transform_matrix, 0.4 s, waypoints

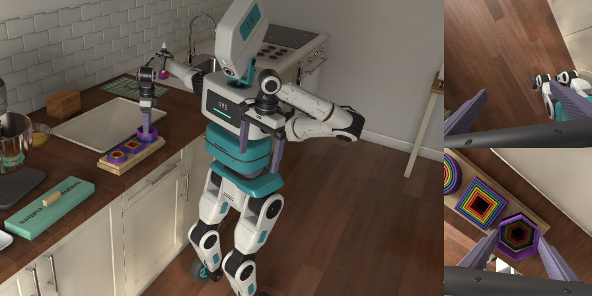R 264 -353 83, 0 0 -100, -64 -77 0, 80. L 320 361 311, 0 0 -100, 0 -100 0, 128. Base. Camera 1234 1130 1017, -61 -62 -50, -74 66 8
right matrix: 0.768 -0.641 -0.002 0.264 -0.641 -0.768 0.004 -0.353 -0.004 -0.002 -1.000 0.083; gripper: 0.080
left matrix: 1.000 0.000 0.001 0.320 0.000 -1.000 0.000 0.361 0.001 0.000 -1.000 0.311; gripper: 0.128
base: 0.000 0.000 0.000

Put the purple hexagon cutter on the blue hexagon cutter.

right matrix: 0.768 -0.641 0.000 0.264 -0.641 -0.768 0.004 -0.354 -0.003 -0.003 -1.000 0.073; gripper: 0.070
